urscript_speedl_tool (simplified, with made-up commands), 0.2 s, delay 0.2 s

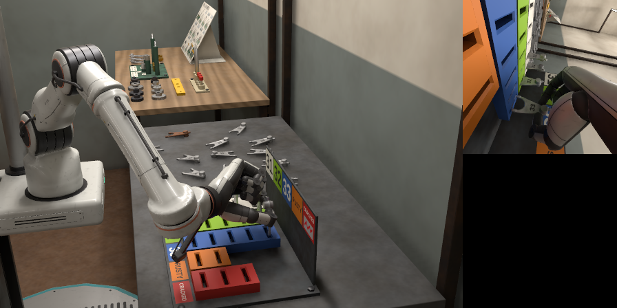R 80 573 1068, 88 41 24, -18 -17 97, 7, tips 25 46 154, 26 84 157, 9 64 89, -14 61 79, -31 60 72. Base. Camera 665, -1 38 92, 100 2 0

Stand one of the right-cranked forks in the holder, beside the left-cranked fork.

speedl(in_tool([0.021, -0.005, 0.009, 0.00, 0.00, 0.00]), a=5)
rq_move(255)
set_thumb([0.000, 0.000, 0.000])
set_index([0.000, 0.000, 0.000])
set_middle([0.000, 0.000, 0.000])
set_ring([0.000, 0.000, 0.000])
set_little([0.000, 0.000, 0.000])
set_base([0.000, 0.000, 0.00])
